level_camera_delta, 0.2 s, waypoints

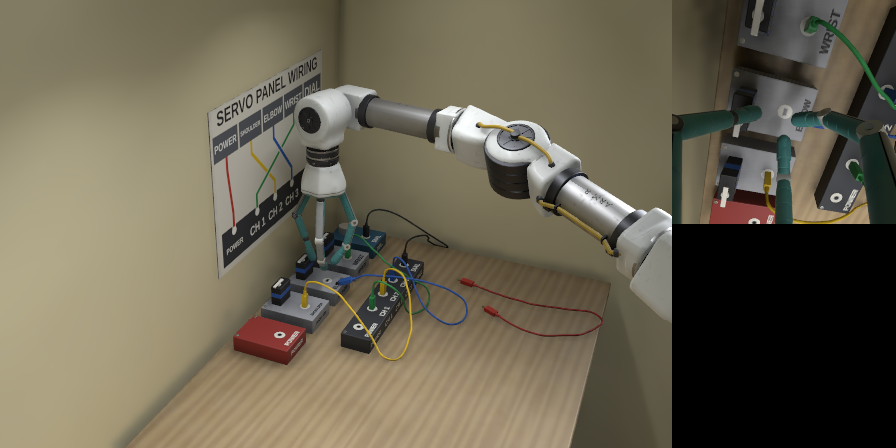R -11 752 1314, 3 100 -2, 77 -4 -63, 29, tips 0 -32 198, 14 8 199, -13 7 200. Base. Camera 1587, 0 46 89, 100 -1 0

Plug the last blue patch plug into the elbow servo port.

R505495500505490510508t500488502i500500500m500500500 B501500500
